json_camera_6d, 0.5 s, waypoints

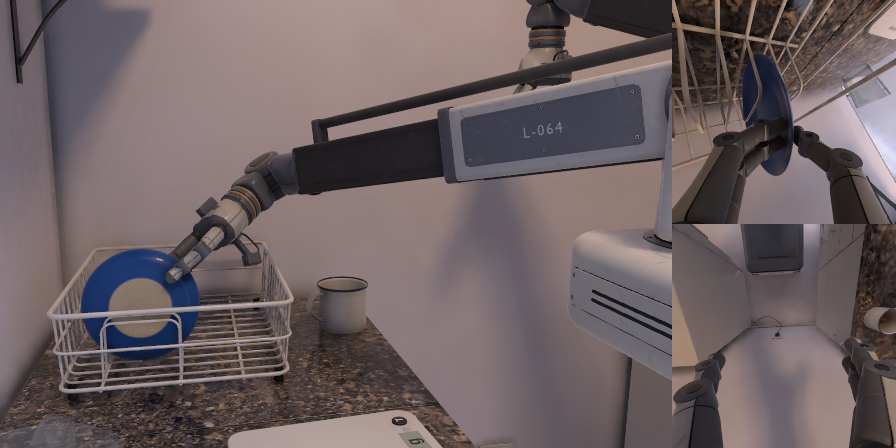R 355 -151 1083, 0 98 18, -98 4 -21, 126, tips 0 -75 146, 12 74 147, -12 74 147. L -230 72 875, -50 61 -62, 59 -28 -76, 2, tips 0 14 147, 12 -4 144, -12 -6 146. Camera 372, 0 -98 -18
{"right": {"position": [0.355, -0.151, 1.083], "rotation": [0.215, 0.173, -0.961, -0.977, 0.037, -0.212], "gripper": 0.126, "thumb": [0.000, -0.075, 0.146], "index": [0.012, 0.074, 0.147], "middle": [-0.012, 0.074, 0.147]}, "left": {"position": [-0.230, 0.072, 0.875], "rotation": [0.636, 0.740, 0.218, 0.590, -0.284, -0.756], "gripper": 0.002, "thumb": [0.000, 0.014, 0.147], "index": [0.012, -0.004, 0.144], "middle": [-0.012, -0.006, 0.146]}}

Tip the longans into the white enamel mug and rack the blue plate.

{"right": {"position": [0.355, -0.151, 1.083], "rotation": [0.215, 0.174, -0.961, -0.977, 0.036, -0.212], "gripper": 0.126, "thumb": [0.000, -0.075, 0.146], "index": [0.012, 0.074, 0.147], "middle": [-0.012, 0.074, 0.147]}, "left": {"position": [-0.229, 0.072, 0.875], "rotation": [0.635, 0.741, 0.220, 0.592, -0.284, -0.754], "gripper": 0.044, "thumb": [0.000, 0.032, 0.146], "index": [0.012, -0.030, 0.146], "middle": [-0.012, -0.031, 0.147]}}
